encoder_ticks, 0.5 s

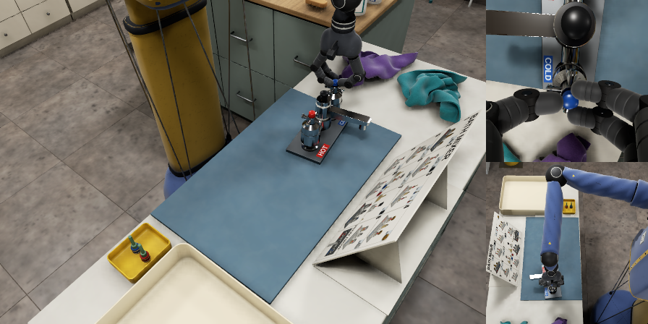R joints 94 8 -113 109 -67 -3 -8, 600 112 145, 0 0 -100, -96 -29 0, 5, tips 0 -15 159, 15 13 160, -15 12 160. Torso joints 898. Camera 1189 -670 885, -54 39 -74, 64 76 -7
3121,2139,761,3283,1282,2010,1961,5,0,-15,159,15,13,160,-15,12,160,898

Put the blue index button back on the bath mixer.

3115,2136,758,3276,1282,2011,1958,0,0,-12,157,15,12,159,-15,9,158,898
